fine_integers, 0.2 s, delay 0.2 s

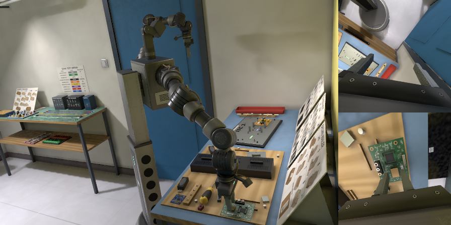R 39 -821 44, 10 8 -99, -74 -66 -12, 31. L 430 288 511, 0 0 -100, 44 90 0, 110. Base. Camera -419 -1638 738, 29 91 -30, 93 -35 -15
3948,-82133,4370,-27643,12386,-845,3101,43006,28838,51077,-7058,-30603,-27,11000,0,0,0

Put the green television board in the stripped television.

4038,-81994,2786,-27642,12385,-843,2801,43017,28876,51056,-7057,-30601,-23,11000,-4,-1,4
